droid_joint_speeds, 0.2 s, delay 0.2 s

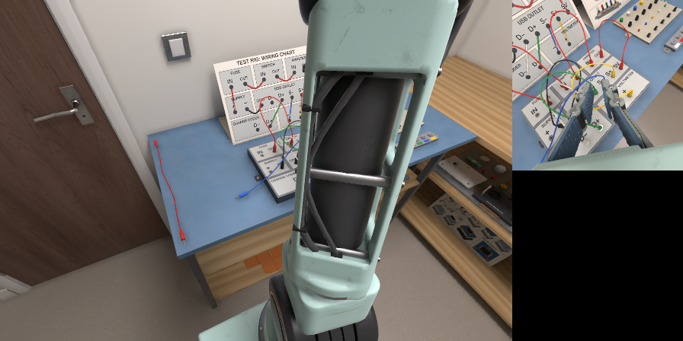R joints 11 12 -29 134 -22 -10 18, 437 -330 201, 53 -45 -72, -57 -82 10, 18. Torso joints 369. Base. Camera -9 103 683, 61 -27 -75, -41 -91 0

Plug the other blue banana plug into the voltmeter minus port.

[-1.18, 0.30, -0.98, -0.11, 0.72, 0.42, 0.11, 0.87, 0.000, 0.000, 0.000, 0.00]
